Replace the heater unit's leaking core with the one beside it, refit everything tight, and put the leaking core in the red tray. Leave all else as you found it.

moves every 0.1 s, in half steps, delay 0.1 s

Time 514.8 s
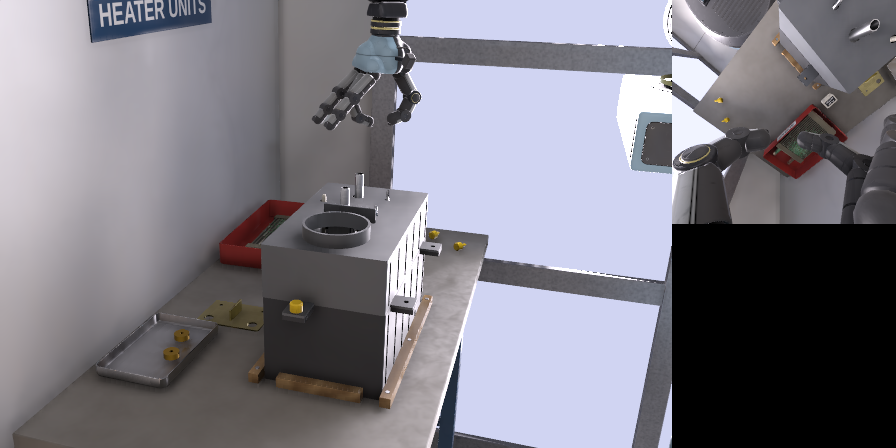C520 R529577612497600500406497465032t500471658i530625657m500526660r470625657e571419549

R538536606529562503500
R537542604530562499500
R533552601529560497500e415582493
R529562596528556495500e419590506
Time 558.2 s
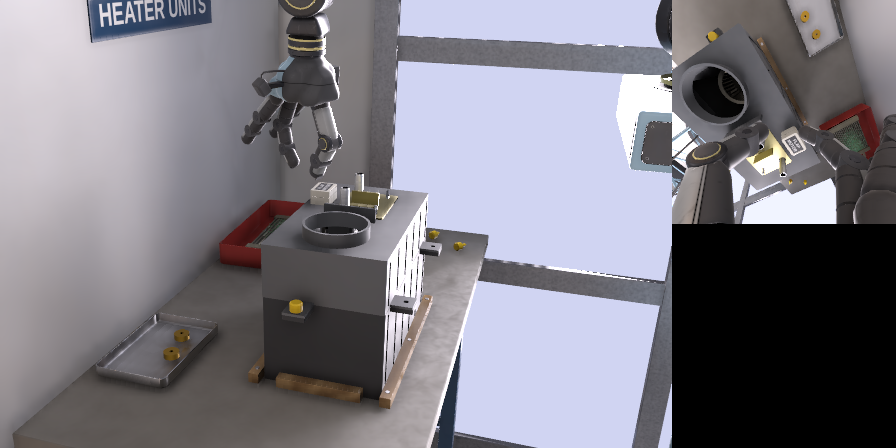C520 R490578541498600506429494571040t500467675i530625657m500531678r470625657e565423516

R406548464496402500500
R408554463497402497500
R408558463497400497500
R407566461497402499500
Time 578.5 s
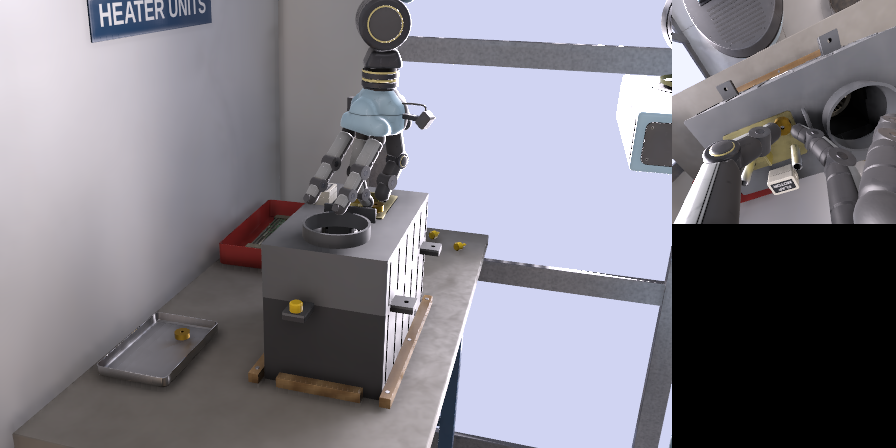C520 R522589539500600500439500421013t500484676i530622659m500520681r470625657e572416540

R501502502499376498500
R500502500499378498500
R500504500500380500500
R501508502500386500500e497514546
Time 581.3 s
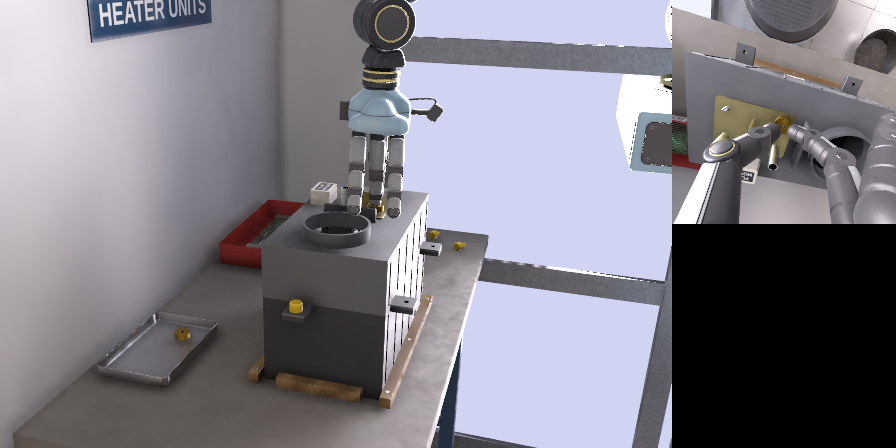C520 R522589539500600500502500400008t500483676i530622659m500515678r470625657e573417548

R498510501499390498500
R501512502500464500500
R499510498501550502500
R500510500499608503500e487494441
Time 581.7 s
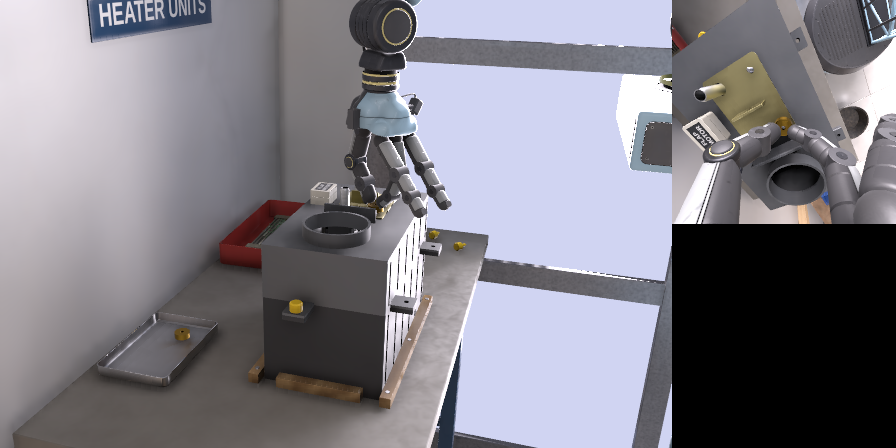C520 R522590539500600500563500423008t500483676i530622659m500515678r470625657e573419558

R498510501498626501500m500500501
R499508503498632501500
R501508502500632500500m500500502
R501508502500632500500
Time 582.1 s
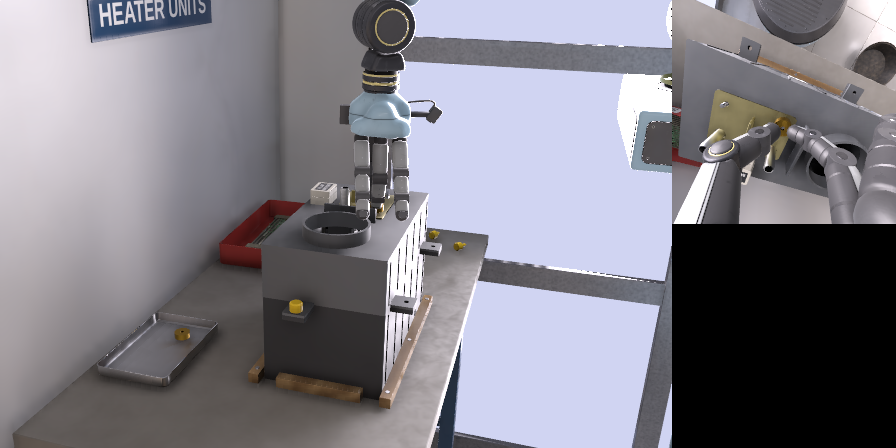C520 R522591539500600499490499401008t500483676i530622659m500514677r470625657e572418547

R501508502500630500500
R501506504500630500500
R501500504500628500500m500501502
R501496502502562499500
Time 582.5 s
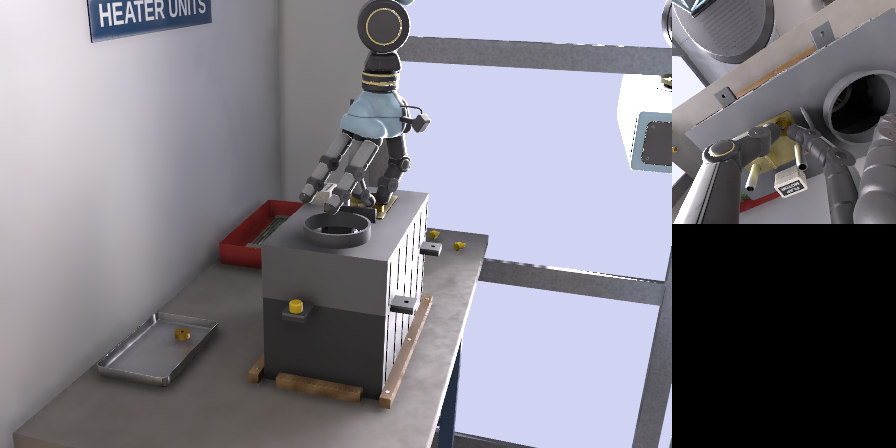C520 R522591540500600499416499445008t500483676i530622659m500514678r470625657e571417536

R501494502502466499500
R500494500502396499500
R500496500500376500500m500500499
R501498497500372500500m500499498e507502549
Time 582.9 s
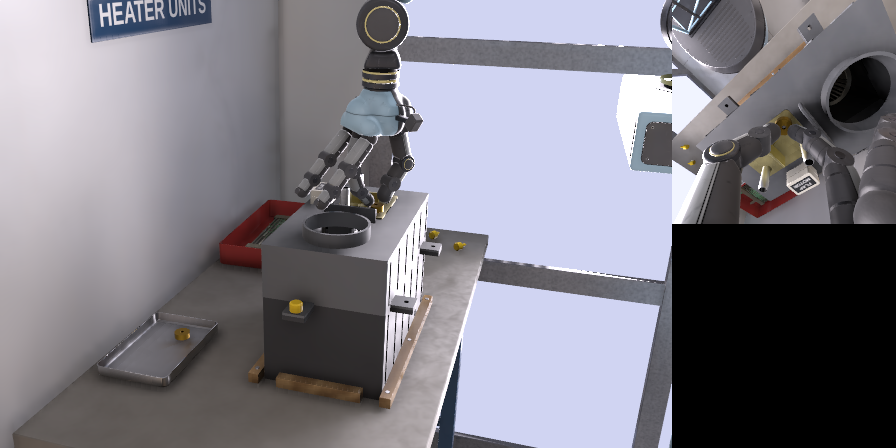C520 R522590540500600500419500442009t500483676i530622659m500516680r470625657e572416536

R499500498500374500500
R500500500500374500500
R500500500501374497500
R500504500501376497500
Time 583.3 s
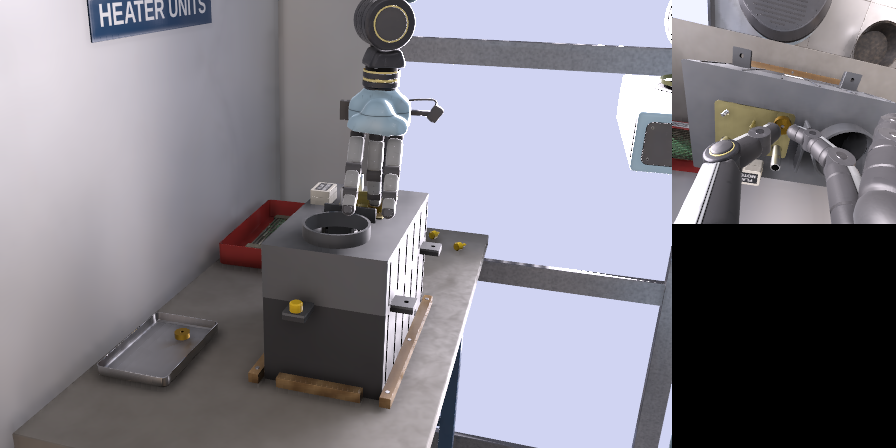C520 R522589539500600500495500400008t500483676i530622659m500514678r470625657e573417547

R499508498500380500500
R500512500500438500500
R501512502498526501500
R500510500498594501500
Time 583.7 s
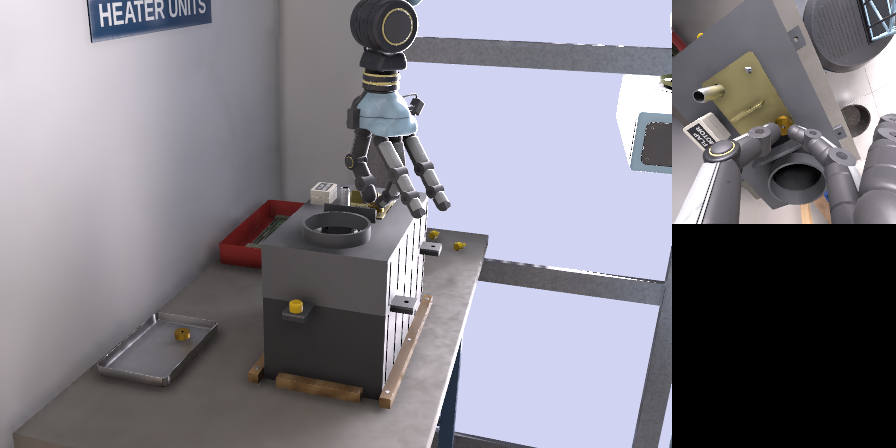C520 R522591539500600500564500423009t500484676i530622659m500515678r470625657e573419557

R500510500500622500500
R501510502500630500500m500499501
R501510502500632500500
R503508501500632500500e489500433
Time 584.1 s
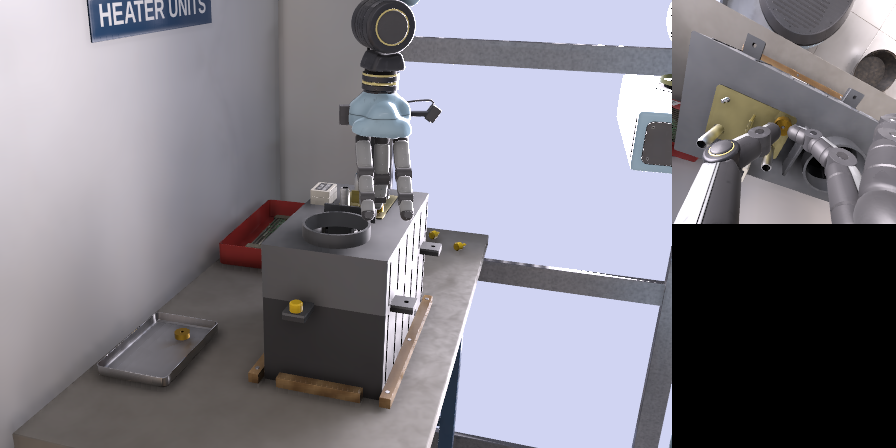C520 R522591539500600500497500400008t500483676i530622659m500515677r470625657e572418548

R503510503500632500500e489500433
R503506501501632502500
R503502503500630500500t500500501
R503498503500586500500m500499501
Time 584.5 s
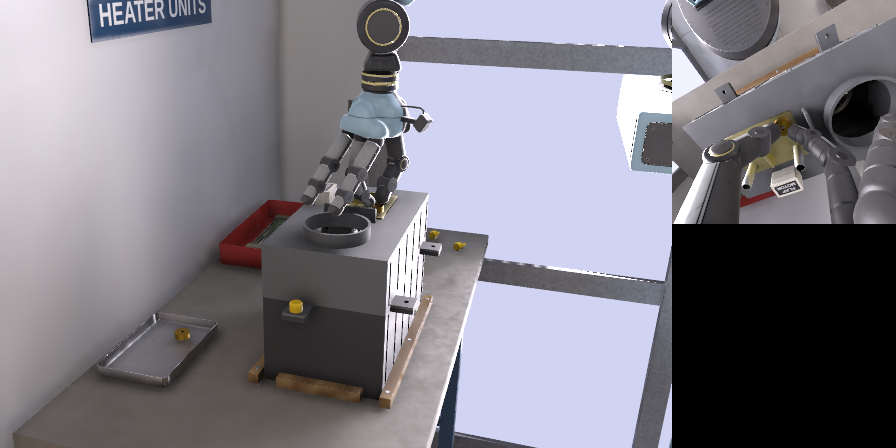C520 R522591540500600500420500440008t500484675i530622659m500515678r470625657e571417536

R501494502500494500500t500499501
R500494500500414500500
R500494500500378500500
R499498498502372499500t500500499m500498499
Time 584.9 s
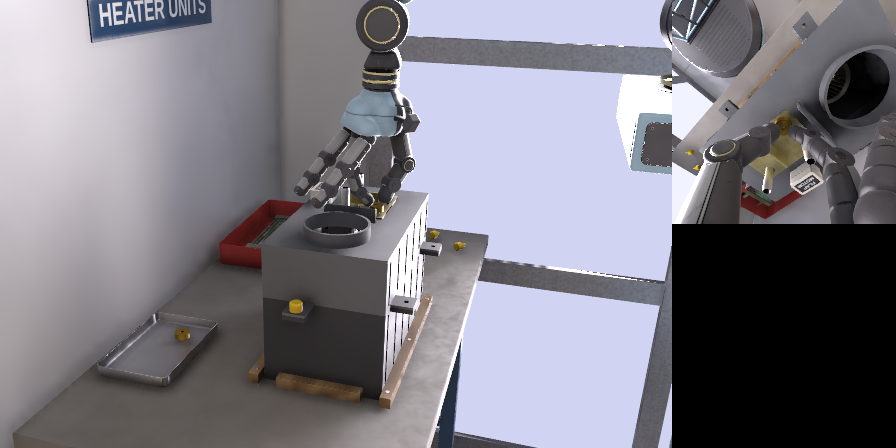C520 R522590540500600500415500447009t500483676i530622659m500515679r470625657e572416535

R499500498502374499500
R499502498499374498500m500500499
R500500500499374498500
R501502502500374500500e504508552
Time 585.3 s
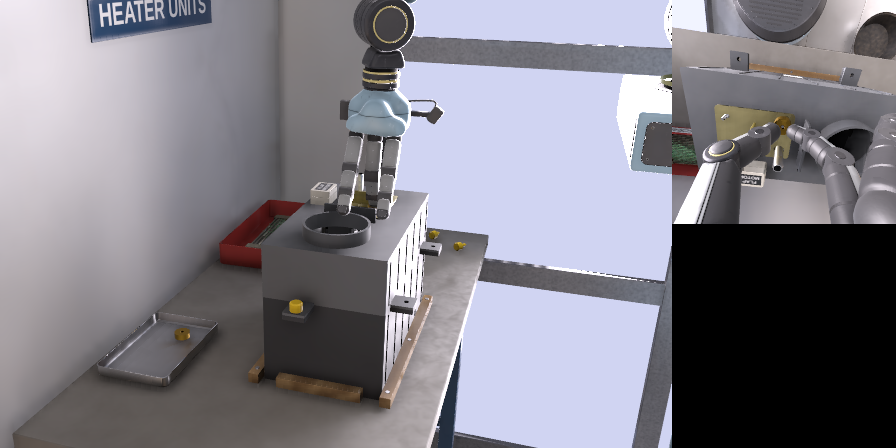C520 R522590539500600500488500401007t500483676i530622659m500514678r470625657e573417546

R502506499500378500500
R501510497500416500500
R500512500500502500500
R501514504500582500500m500501501
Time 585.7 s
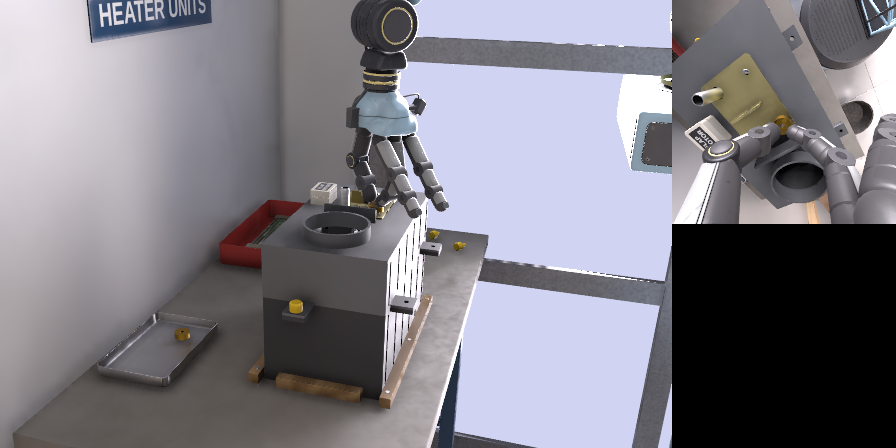C520 R522590539500600500563500422007t500483676i530622659m500514677r470625657e573419556

R499512503500622500500
R497512503500630500500m500503503
R498510505501632502500
R500510504501632502500t500500501m500504504
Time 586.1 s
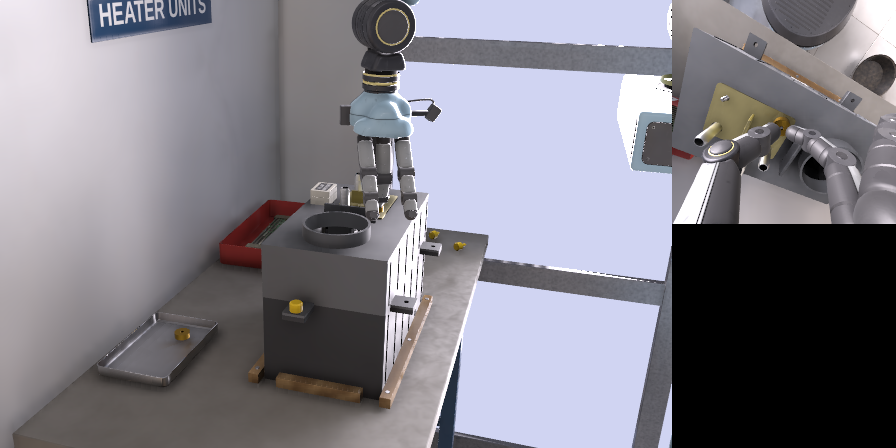C520 R522591539500600500501500400006t500483675i530622659m500513676r470625657e572418548

R500510504501632502500
R500510506500632500500
R502506506502630499500m500505504e490502431
R502500506502602499500m500505504
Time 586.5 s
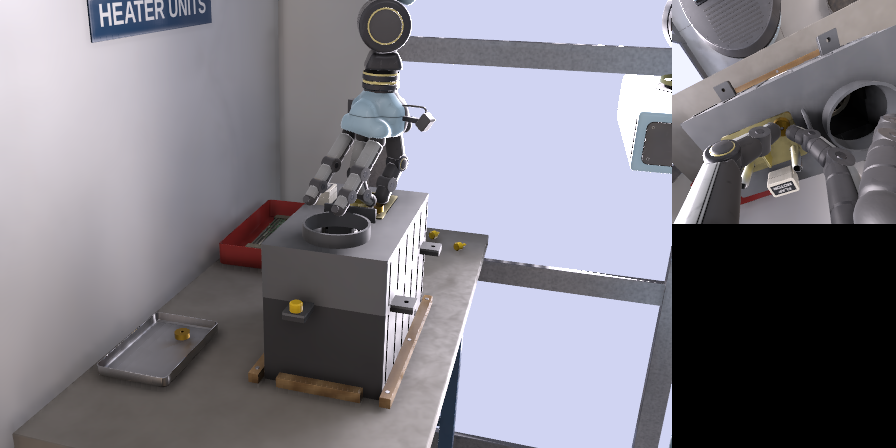C520 R522590539499600499422499437006t500483676i530622659m500513677r470625657e571417537

R501498504502512499500
R501498502502426499500
R500498500502382499500m500504502
R501500497502374499500m500503501
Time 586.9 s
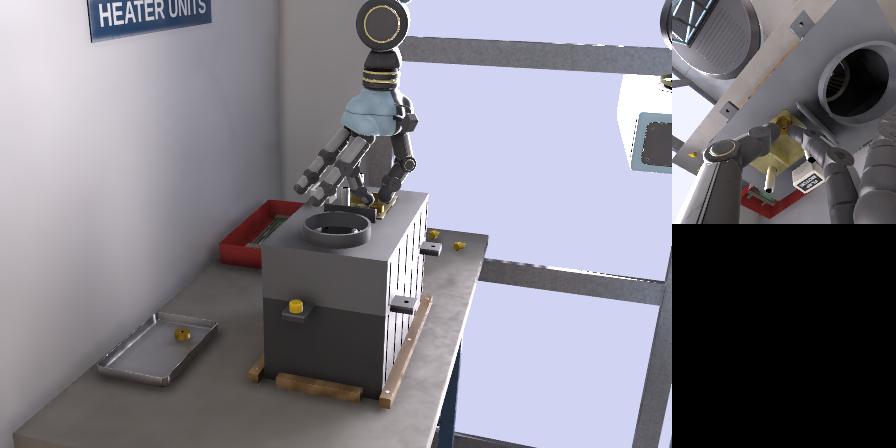C520 R522590540500600500413500451009t500483676i530622659m500515680r470625657e572416534

R499500496501374497500m500500499
R500500500499374498500m500498498e502504553
R498500501499374498500m500497498
R502502499500374500500
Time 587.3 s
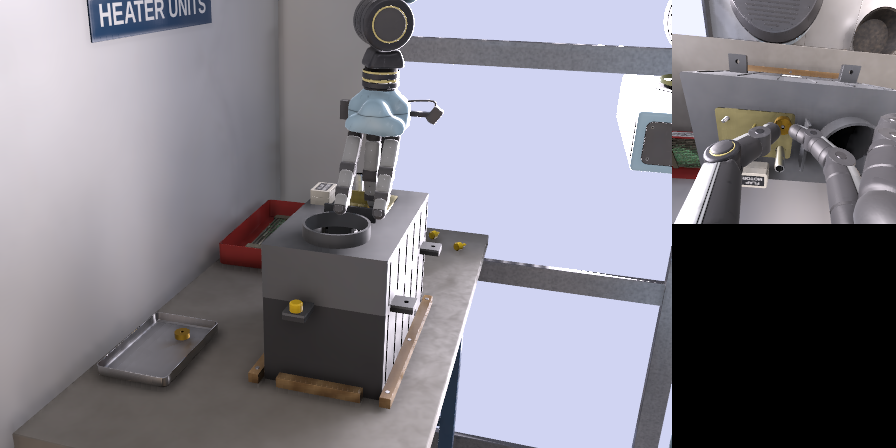C520 R522590539500600500484500401010t500483676i530622659m500516679r470625657e573417545

R500506500500374500500
R500508500500388500500
R500506500500434500500
R500502500500476500500
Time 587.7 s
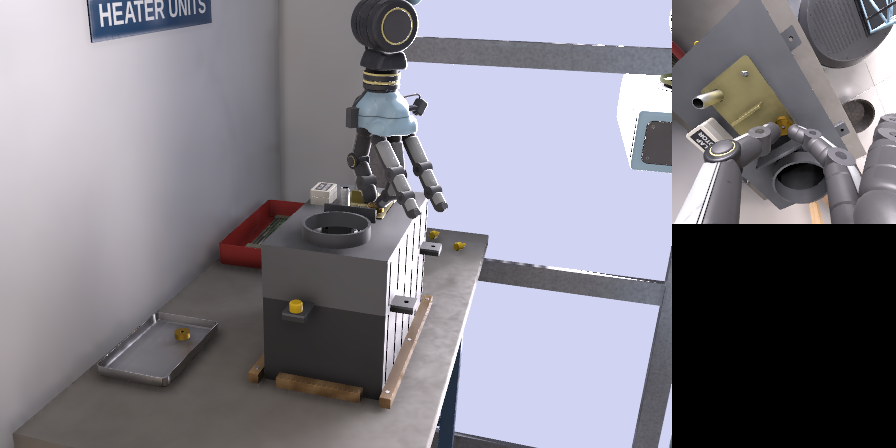C520 R522590539500600500565500424009t500483676i530622659m500515678r470625657e573419556

hold
hold
R501506502500550500500
R501510502500598500500
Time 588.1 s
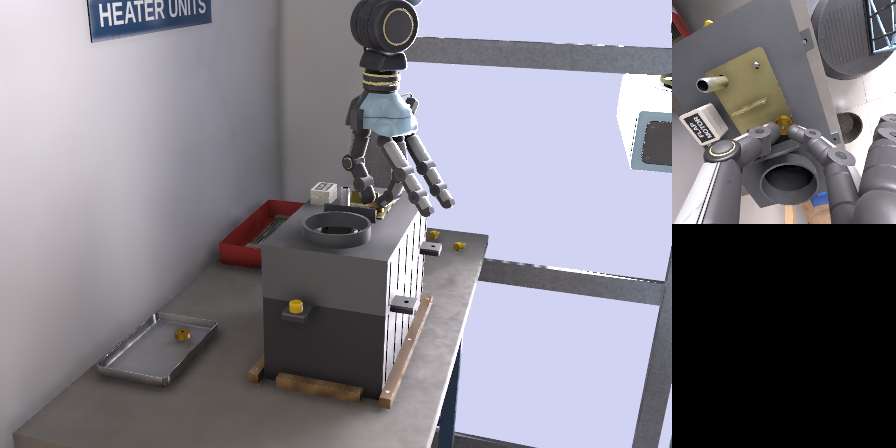C520 R522590539500600500573500432008t500483676i530622659m500515678r470625657e573419558

R498510501500624500500t500500499
R498510501500628500500
R499510503500630500500
R501508504501630502500t500501500e491500433
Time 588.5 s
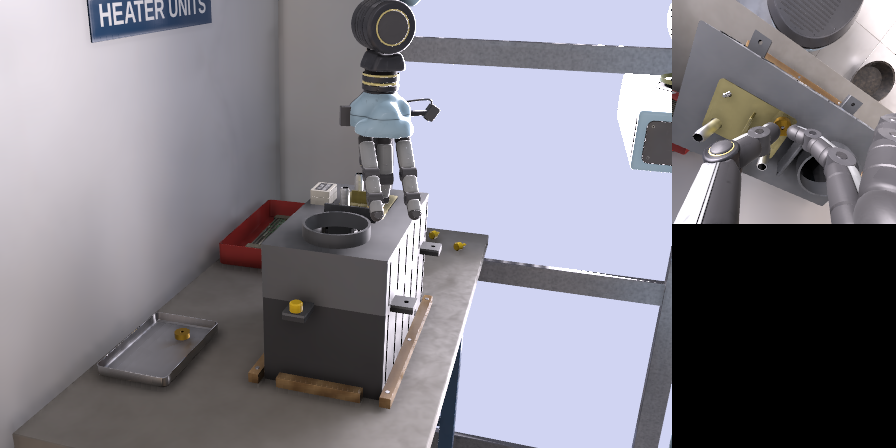C520 R522591539500600500507500400008t500482676i530622659m500514677r470625657e572418548

R501508504501630502500e491500433
R503508503500630500500e489502435
R503504503500630500500t500501500e493502438
R503500501500620500500t500501500m500500501
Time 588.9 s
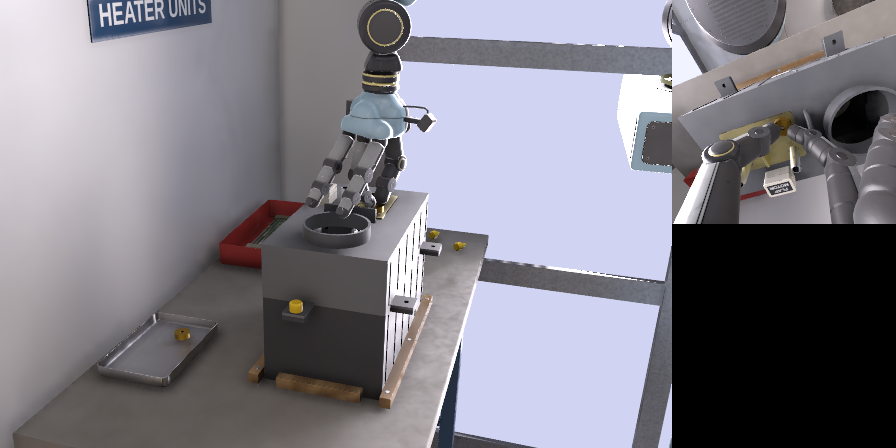C520 R522591540500600500427499432009t500483676i530622659m500515678r470625657e571417537

R502496499502540499500
R500492500502446499500
R498494501502388499500
R500496500500374500500t500499500
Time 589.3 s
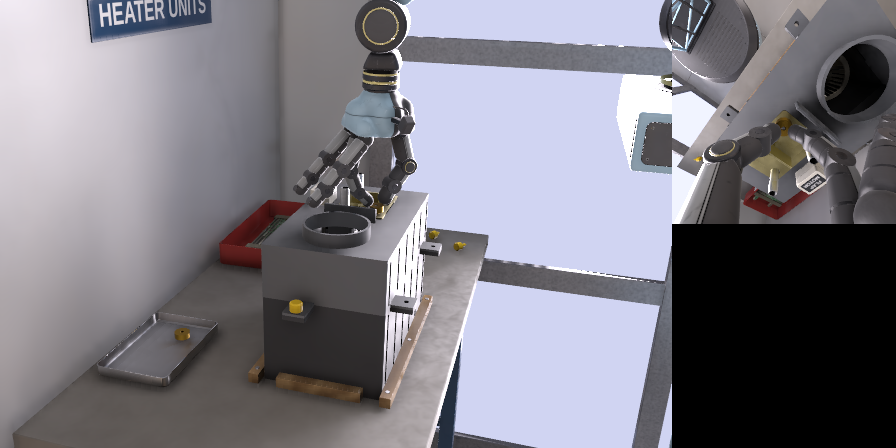C520 R522590539500600500410500456008t500484676i530622659m500515679r470625657e571417532

R501500497499374498500
R500500500499374498500
R500500500500374500500
R500500500500374500500
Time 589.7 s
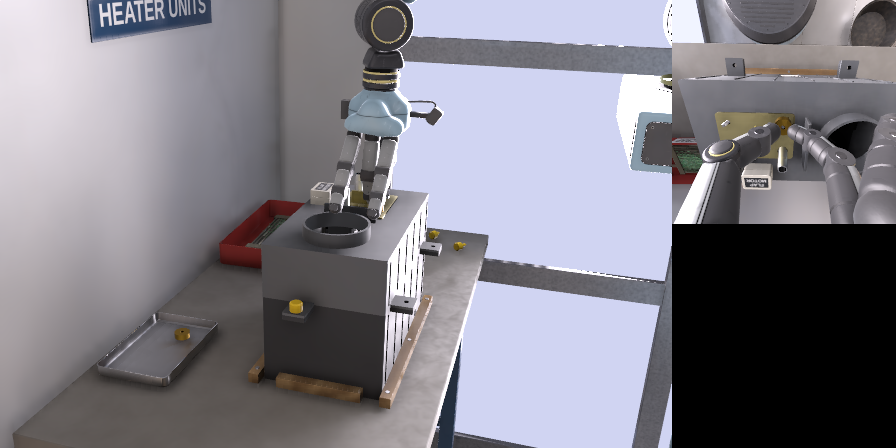C520 R522590539500600500477500403009t500483676i530622659m500515679r470625657e573417544

R499504498502374499500e501512551
R500510500501384497500
R500512500499462498500
R501512502498554501500
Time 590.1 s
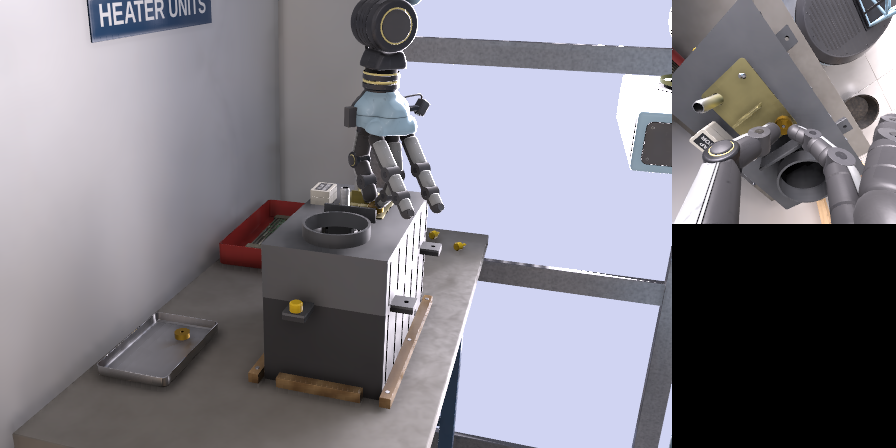C520 R522591539500600501560500420009t500483676i530622659m500515679r470625657e573419555

R500510500499612503500e487494441
R500510500501628502500
R499508503500632500500t500501500
R501508504500632500500
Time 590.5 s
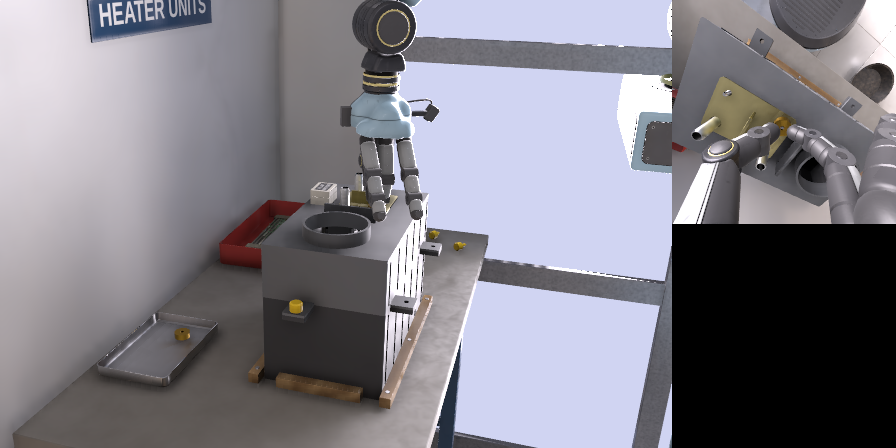C520 R522591539500600500510500401009t500482676i530622659m500514677r470625657e572418548

R501508504500632500500
R501508504500630500500
R501504504500630500500t500501501
R503498503500624500500
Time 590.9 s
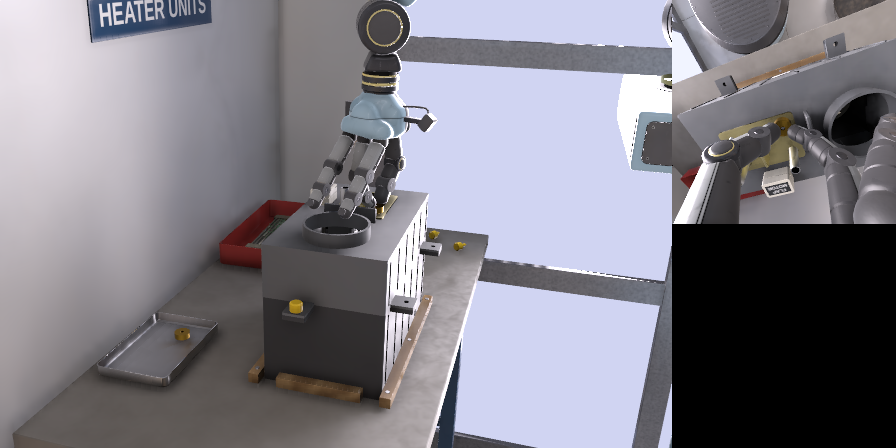C520 R522591540500600500429500430009t500483675i530622659m500515678r470625657e571417537

R503496501502552499500
R500492500502456499500
R498494501500392500500t500499500m500498500e508496536
R498496501500376500500
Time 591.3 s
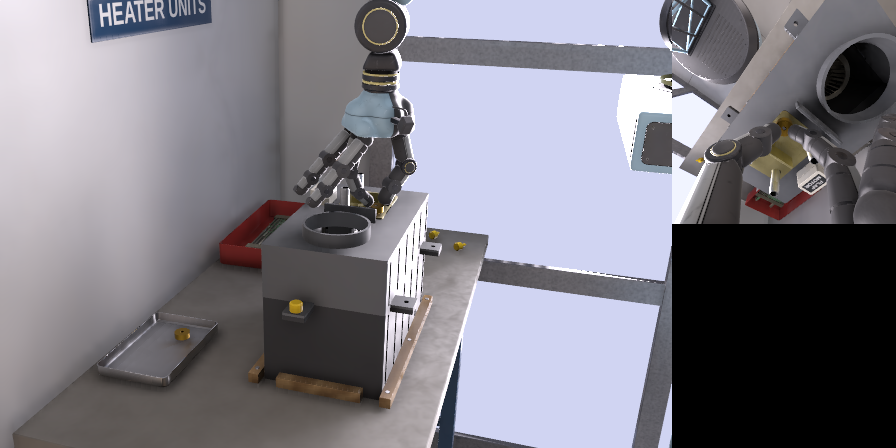C520 R522590540501600500409501458008t500484676i530622659m500515679r470625657e571417533

R501500497500374500500m500499500
R499500496500374500500
R500500500500374500500
R500500500500374500500
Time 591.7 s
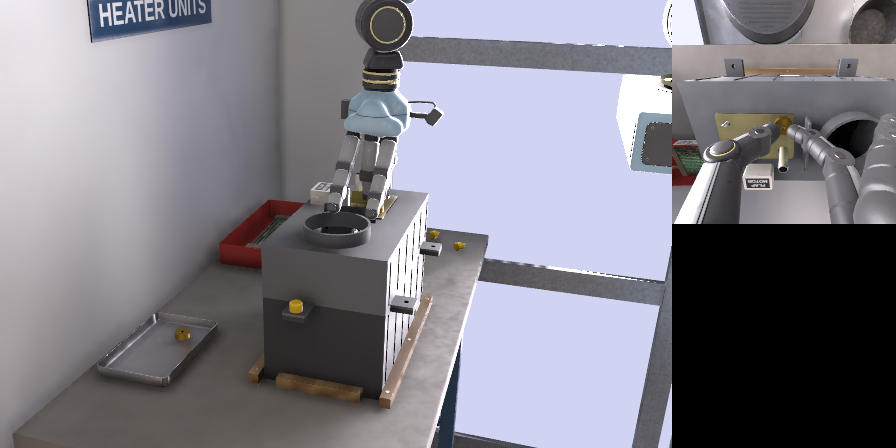C520 R522590539500600500475500403008t500483676i530622659m500514679r470625657e572417542

R502504499501374497500
R500508500501380497500
R500512500500452500500
R500512500498546501500m500500499
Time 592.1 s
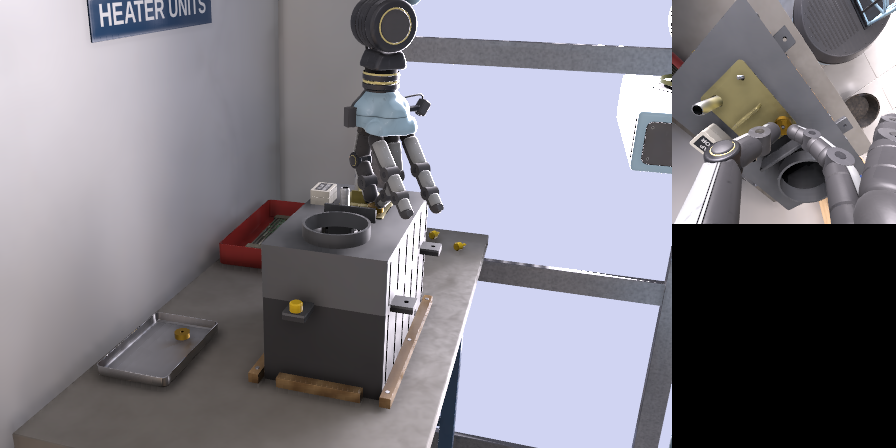C520 R522590539500600501559500419008t500483676i530622659m500514679r470625657e573419554

R500512500499608503500
R498510501500628500500
R501510502500632500500
R501510502500632500500e487500434
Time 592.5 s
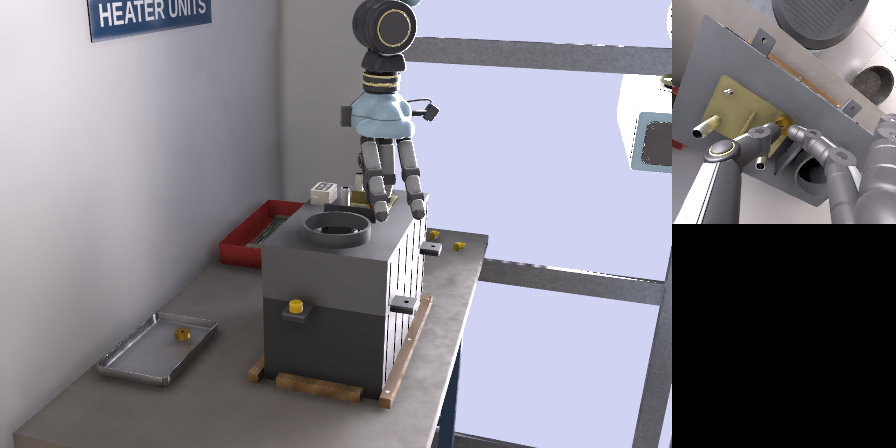C520 R522591539500600500512500401008t500483676i530622659m500515677r470625657e572418548

R501508502500630500500e489500435
R501508502500632500500e489502440
R503504501501632502500m500499501e492502443
R503500503501628502500
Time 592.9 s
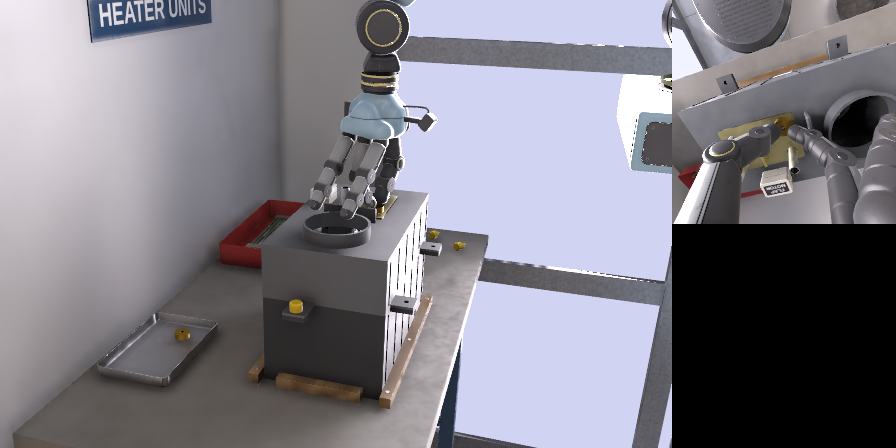C520 R522591540501600500430500428008t500483676i530622659m500515677r470625657e571417536

R503496501500560500500
R501492502500464500500e508496510
R498494501500396500500e510496535
R500496500500376500500
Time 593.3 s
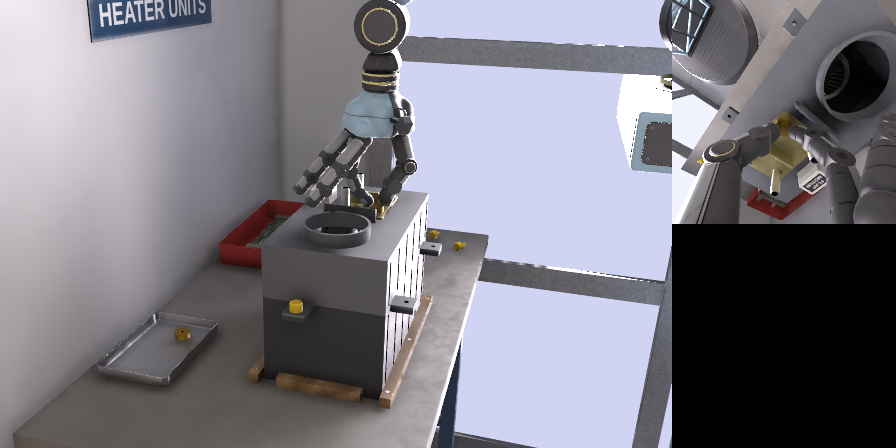C520 R522590540500600500408500460009t500483676i530622659m500516679r470625657e571417532

R499498498500374500500
R499500498500374500500
R500500500499374498500
R500500500501374497500
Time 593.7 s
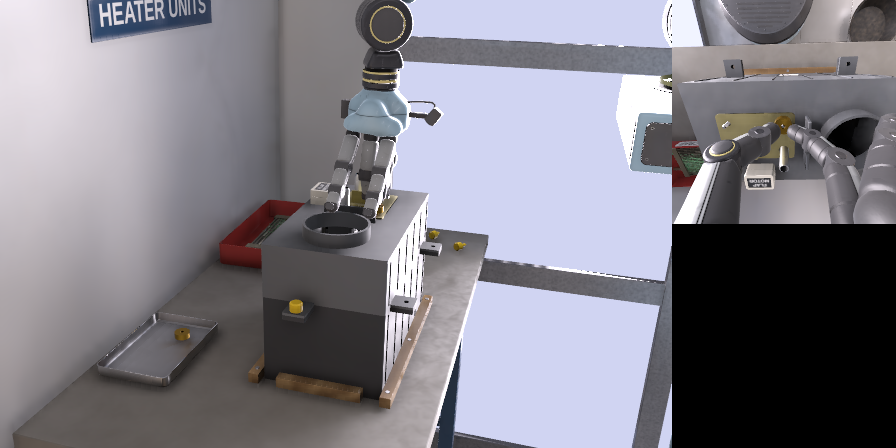C520 R522590539500600500473500404008t500483676i530623659m500514679r470625657e573417542

R500504500500374500500
R499508498500378500500
R500512500500444500500
R500512500500536500500
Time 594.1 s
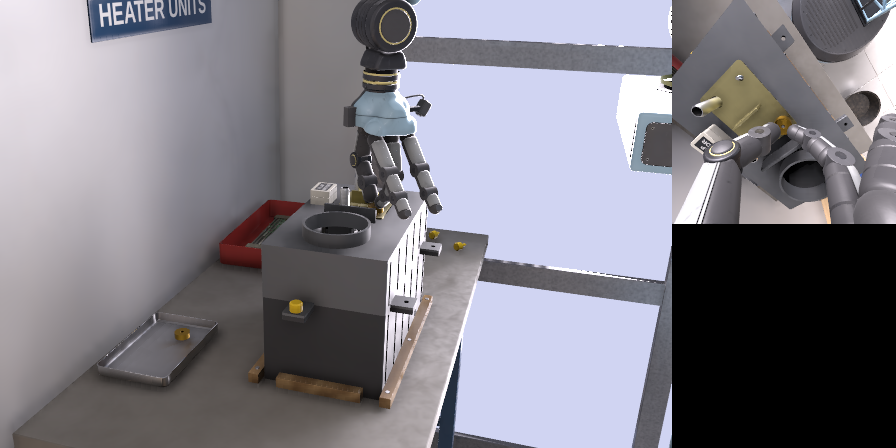C520 R522590539500600500558500418008t500483676i530623659m500515679r470625657e573419554

R501512502500604500500e485496446
R499510503500626500500e487496434
R501510502501632502500
R501510502501632502500t500501499
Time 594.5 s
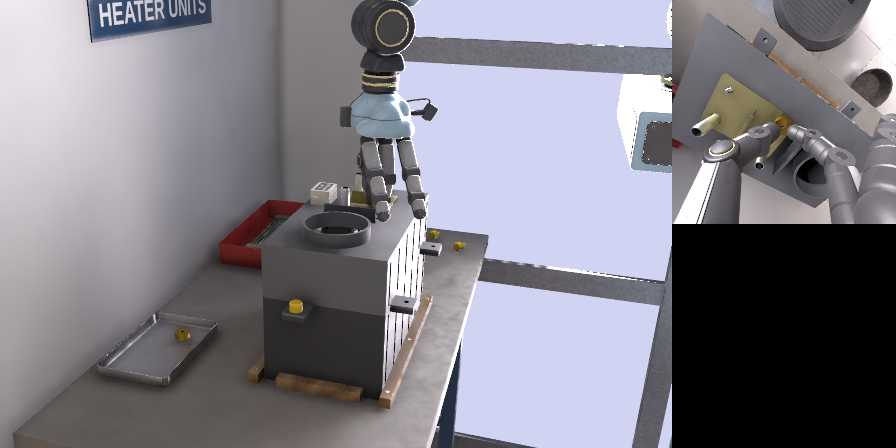C520 R522591539500600500515500401009t500483676i530623659m500514678r470625657e572418548

R501510504500632500500
R503510503500632500500
R503506503500632500500m500500501
R503500503500630500500t500501500
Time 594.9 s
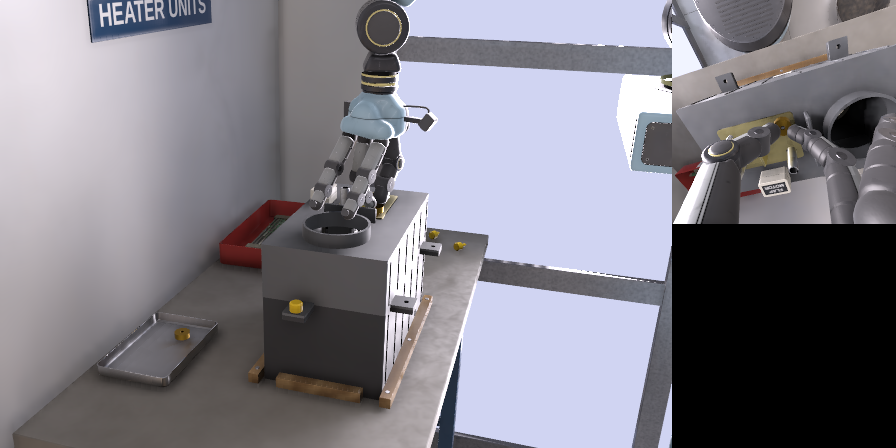C520 R522591540500600500432500427009t500483675i530623659m500515678r470625657e571417537

R501500504500600500500
R501500504501552502500
R501500502
R500500500502504499500t500500501
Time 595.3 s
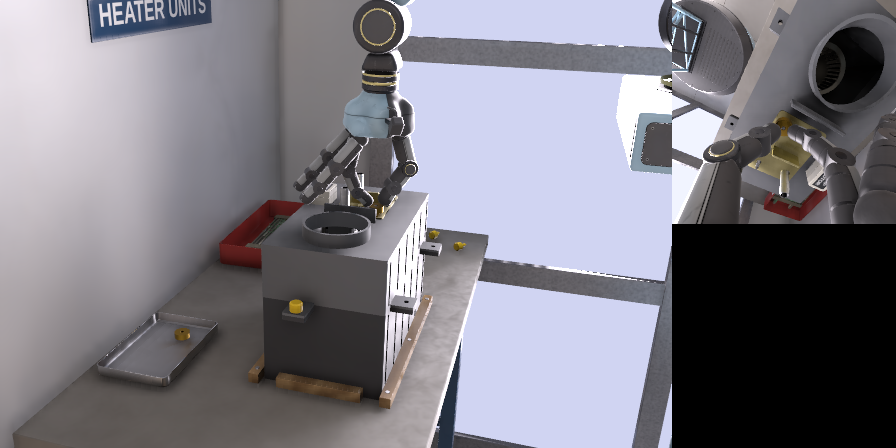C520 R522591540500600500401500484008t500484675i530623659m500515678r470625657e571417529

hold
hold
R500496500500450500500
R500494500500400500500m500499499
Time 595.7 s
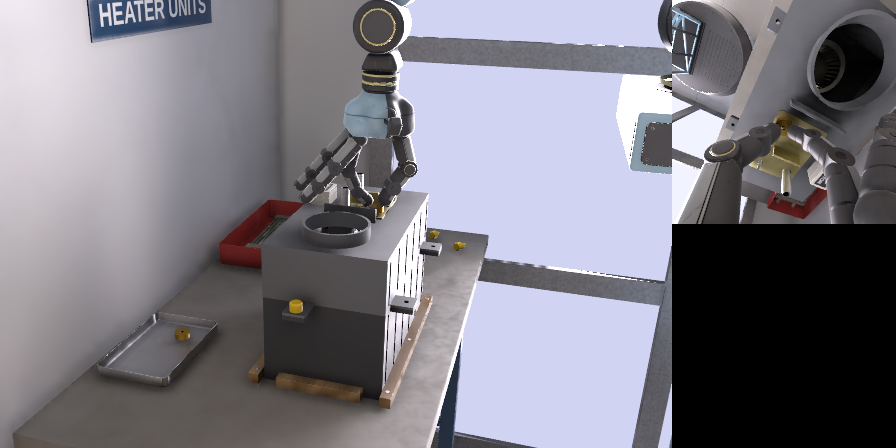C520 R522591540500600500401500486008t500484676i530623659m500515679r470625657e571417528

R500494500500374500500m500499499e507494551
R500498500499374498500
R499500498499374498500
R500500500500374500500
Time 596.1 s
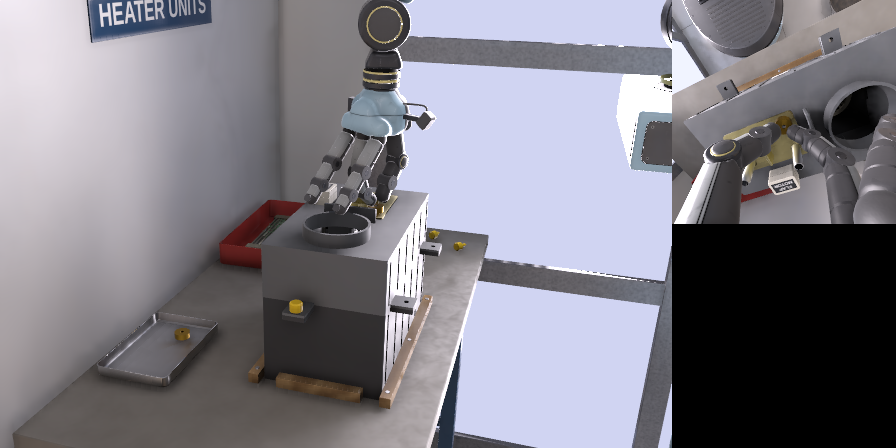C520 R522590539500600500439500421007t500484676i530623659m500514678r470625657e572416537

R500500500500374500500
R501500497500374500500
R499506498501374497500
R500510500499390498500
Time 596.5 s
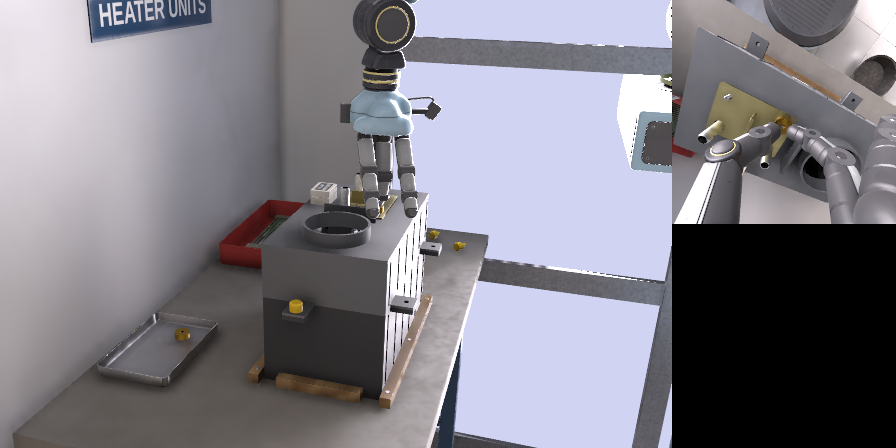C520 R522590539500600500524500403007t500484676i530623659m500514678r470625657e573417549

R500512500500472500500e492510507
R501512502500562500500m500501501e490500463
R501512502501614502500m500501502e486498437
R499512503501628502500m500503502e488498436
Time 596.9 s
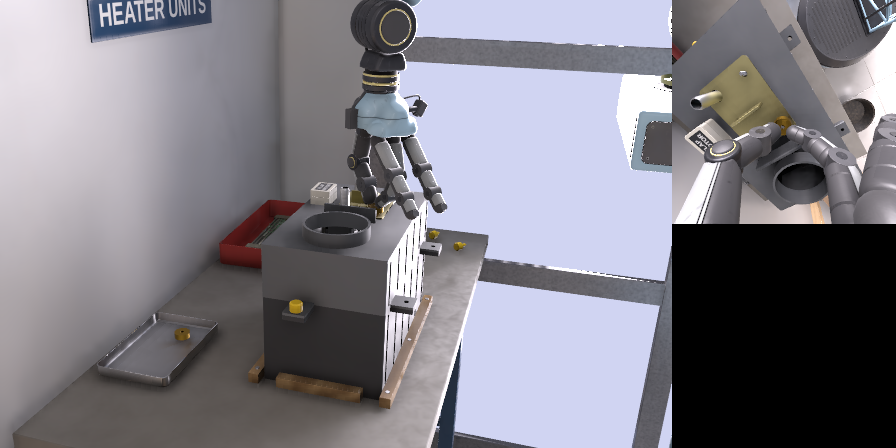C520 R522591539500600500549500413006t500484676i530623659m500513676r470625657e572419552

R500512504501632502500m500503503e488500436
R501512504500632500500t500500499m500504503e486502439
R501512504500632500500e486504439
R501510504500632500500e487504441
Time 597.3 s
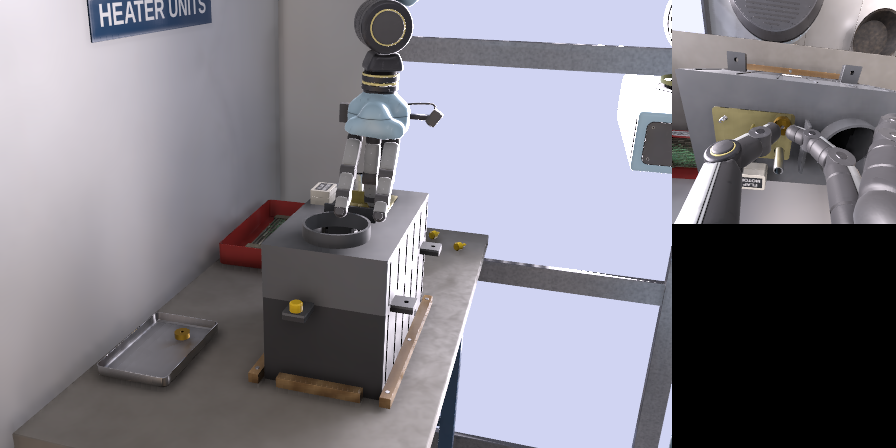C520 R522591539500600500464500407005t500484676i530623659m500512676r470625657e571417541

R501506504500632500500t500499500m500505504e491504439
R501502504500620500500m500506504
R501498504502542499500m500506504
R501496502502448499500
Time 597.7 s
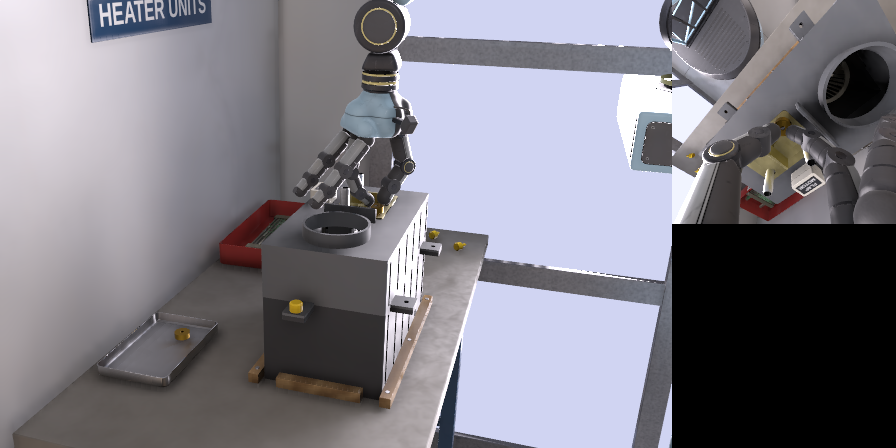C520 R522591540500600499405500468006t500483675i530623659m500513677r470625657e571417530

R500496500502390499500m500505503
R499498498500374500500
R499500498500372500500m500500499
R499500498500374500500m500497497
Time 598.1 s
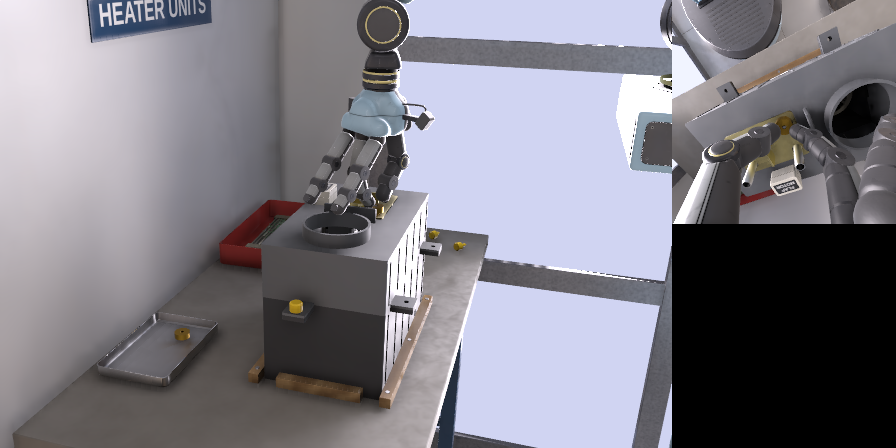C520 R522590539500600500437500422012t500483676i530623659m500518681r470625657e572416537

R500500500500374500500
R500500500500374500500m500498499
R500504500502374499500e500510554
R500510500501386497500
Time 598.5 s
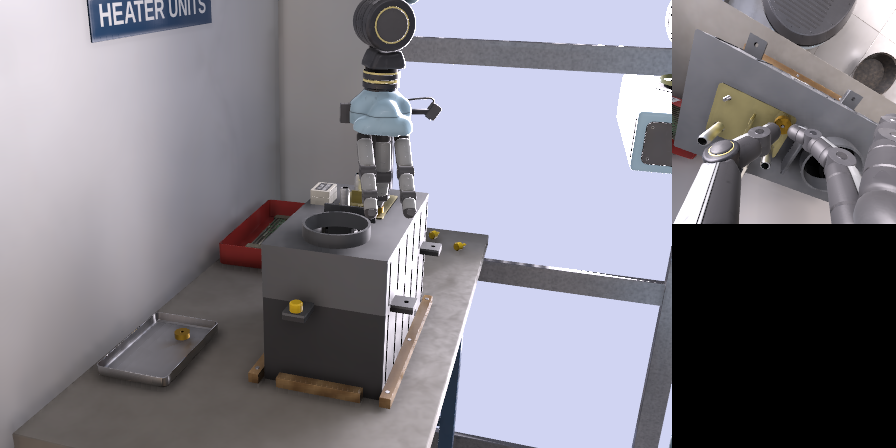C520 R522590539500600500522500402009t500483676i530623659m500515678r470625657e573417548

R499512498499462498500
R501514502498552501500e489504472
R501514504501612502500
R499512503501628502500m500502502
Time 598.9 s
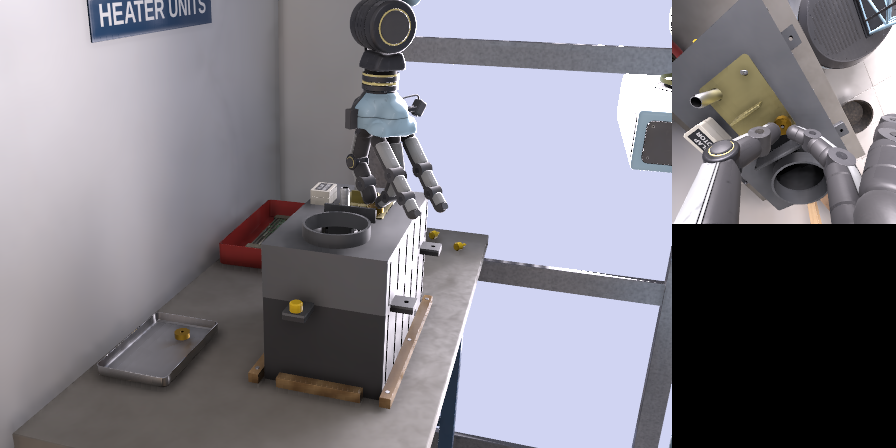C520 R522591539500600499551499414007t500483676i530623659m500513677r470625657e572419553

R497512503500632500500
R500510504500632500500m500504503
R500510504502632499500
R501510504502632499500t500500501m500504504
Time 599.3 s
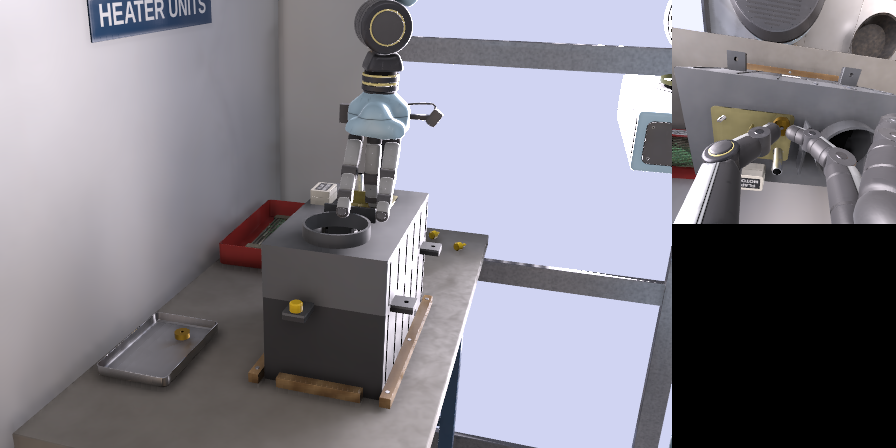C520 R522591539500600499466499406006t500483675i530623659m500513676r470625657e571417541

R502506506501632502500
R502502506501626502500m500505504
R501498504502552499500m500505504
R501496502501456497500e501498504
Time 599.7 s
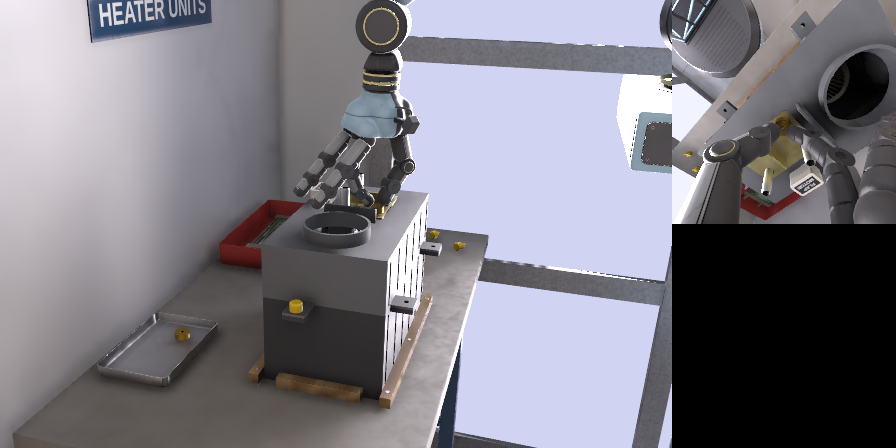C520 R522591540499600499406499467008t500483676i530623659m500514678r470625657e571417531

R500498500501392497500
R499500498502374499500m500504501
R499500498500372500500m500499498
R500498500500374500500m500497498
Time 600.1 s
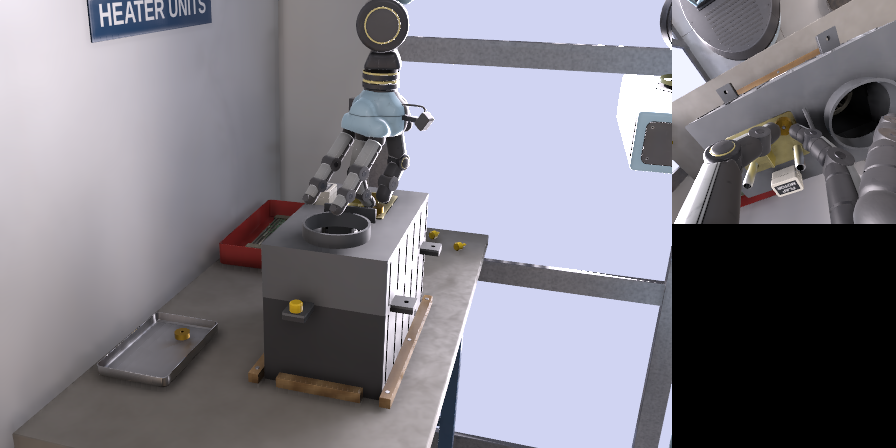C520 R522590539500600500436500423011t500483676i530623659m500518681r470625657e571417535

R501498502500374500500m500497498
R499500498500374500500
R499506498501374497500
R500510500501382497500
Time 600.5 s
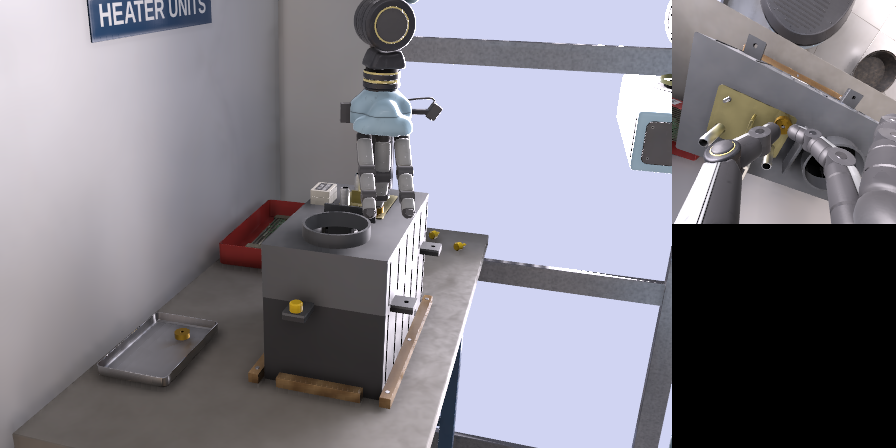C520 R522590539500600500520500402009t500483676i530623659m500515678r470625657e573417547

R500514500500452500500
R500514500498546501500
R500514500498608501500t500500499
R500512500500628500500
